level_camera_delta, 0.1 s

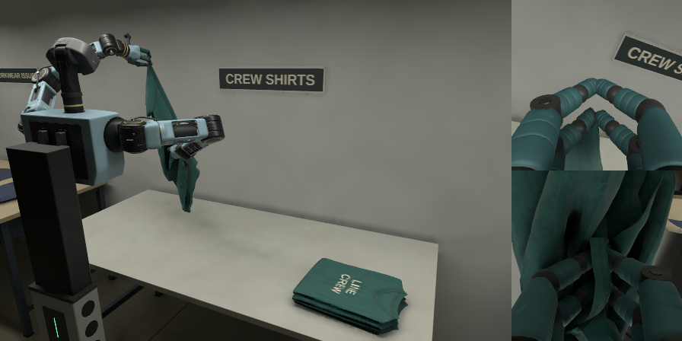R -399 440 1768, -37 21 91, -86 28 -42, 0, tips 18 -4 131, 19 10 133, -19 8 132, -19 -6 131. L -506 13 1811, 50 30 82, 86 -31 -41, 0, tips 19 4 131, 19 -4 133, -19 -7 133, -19 5 132. Base. Camera 865, 0 30 95, 100 2 0

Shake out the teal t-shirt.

R508472501504491489500t500528481i500458468m500460469r500538470 L478508509493494495500t500474482i500541466m500543465r500460467 B500500500
